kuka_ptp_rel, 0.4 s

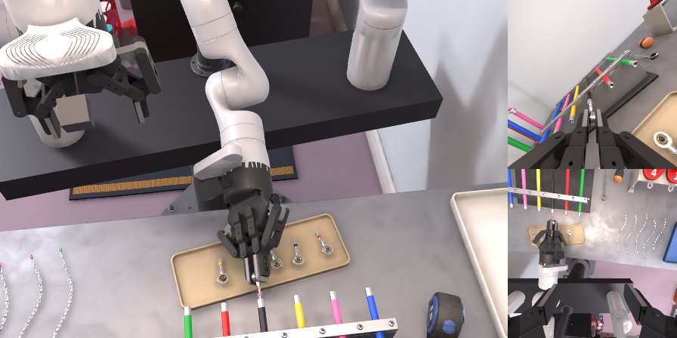R joints -10 14 -44 74 10 95 148, 421 -185 1155, 0 0 -100, 0 -100 0, 85. L joints 94 66 41 124 -57 -51 23, 516 -30 897, 98 -13 -13, -18 -70 -69, 9. Camera 835 -104 1609, -56 13 -82, 23 97 -1

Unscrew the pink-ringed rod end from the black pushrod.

L: PTP_REL {A1 -14.55, A2 -6.74, A3 -20.95, A4 -0.69, A5 -2.01, A6 -16.37, A7 -17.58}
L: GRIP(8.6)
